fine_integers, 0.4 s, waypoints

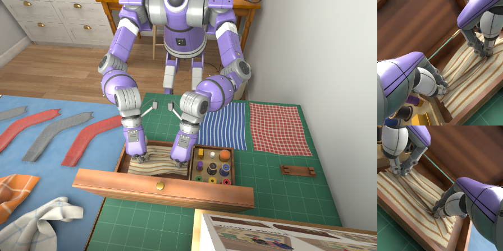R 708 -47 789, 1 0 -100, 97 24 1, 0, tips 15 41 126, 24 52 126, 6 52 128, -10 43 56. L 716 85 796, 1 0 -100, -97 24 -1, 0, tips 15 -38 125, 24 -49 125, 7 -48 126, -10 -41 57. Base. Camera 978 147 1379, -58 -7 -81, -11 99 0
70849,-4699,78854,19326,24712,106,0,1479,4148,12594,2429,5226,12613,643,5158,12758,-997,4256,5604,71604,8516,79561,-19296,24638,-99,0,1535,-3787,12549,2410,-4926,12542,676,-4839,12623,-997,-4102,5730,0,0,0

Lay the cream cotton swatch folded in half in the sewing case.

70860,-4796,81044,19319,24710,110,0,1689,6205,11897,2167,4404,12307,544,4125,12237,-995,4256,5598,71643,8544,81323,-19291,24640,-95,0,1620,-5706,11893,2123,-4054,12185,567,-3979,12157,-998,-4250,5585,-7,0,-1
